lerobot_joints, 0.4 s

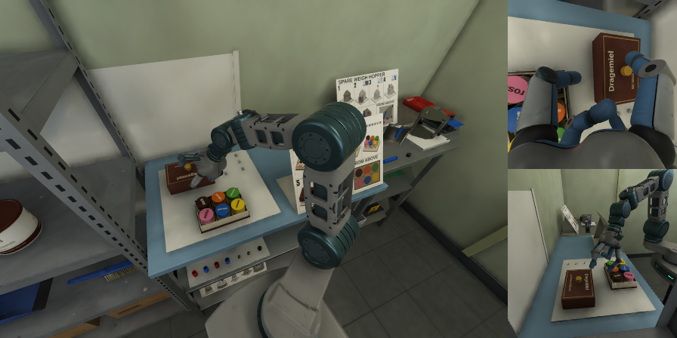R joints 63 -80 8 114 -13 28 78, 563 56 116, 39 33 -86, 63 -78 -1, 60, tips 0 -39 158, 83 0 158, 0 39 158, 24 0 98. Torso joints 576. Base. Camera 27 125 672, 62 -33 -71, -47 -88 1
{"j1.pos": 62.6, "j2.pos": -80.4, "j3.pos": 8.1, "j4.pos": 113.5, "j5.pos": -12.6, "j6.pos": 28.4, "j7.pos": 77.8, "grip.pos": 37, "thumb_x.pos": 0.0, "thumb_y.pos": -39.0, "thumb_z.pos": 157.6, "index_x.pos": 82.9, "index_y.pos": 0.0, "index_z.pos": 157.6, "middle_x.pos": 0.0, "middle_y.pos": 39.5, "middle_z.pos": 157.6, "ring_x.pos": 23.8, "ring_y.pos": 0.0, "ring_z.pos": 98.1, "t1.pos": 576.0, "forward.pos": 0.0, "left.pos": 0.0, "turn_left.pos": 0.0}

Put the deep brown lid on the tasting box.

{"j1.pos": 57.4, "j2.pos": -71.0, "j3.pos": 17.3, "j4.pos": 102.1, "j5.pos": -17.3, "j6.pos": 23.6, "j7.pos": 76.2, "grip.pos": 37, "thumb_x.pos": 0.0, "thumb_y.pos": -39.0, "thumb_z.pos": 157.6, "index_x.pos": 82.2, "index_y.pos": 0.0, "index_z.pos": 157.4, "middle_x.pos": 0.0, "middle_y.pos": 39.1, "middle_z.pos": 157.5, "ring_x.pos": 23.7, "ring_y.pos": 0.0, "ring_z.pos": 98.9, "t1.pos": 576.0, "forward.pos": 0.0, "left.pos": 0.0, "turn_left.pos": 0.0}
